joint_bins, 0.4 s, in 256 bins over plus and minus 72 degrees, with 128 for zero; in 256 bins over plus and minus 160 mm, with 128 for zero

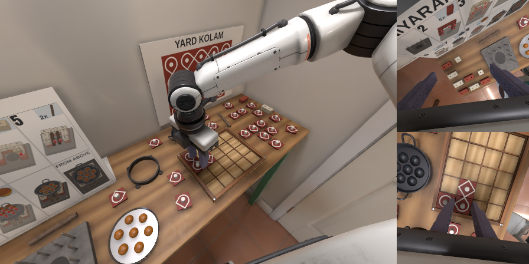R joints 115 21 -118 108 103 -72 143, 417 -100 47, 7 -12 -99, -89 -46 0, 40. L joints 31 117 -8 117 123 -100 21, 276 431 238, 0 0 -100, 0 -100 0, 128. Torso joints 329. Base. Head -16 45. Camera 148 -22 450, 68 -19 -71, -27 -96 0

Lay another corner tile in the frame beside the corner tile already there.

130 148 126 125 126 126 84 81 128 128 128 128 128 128 128 255 128 128 128 128 128 128
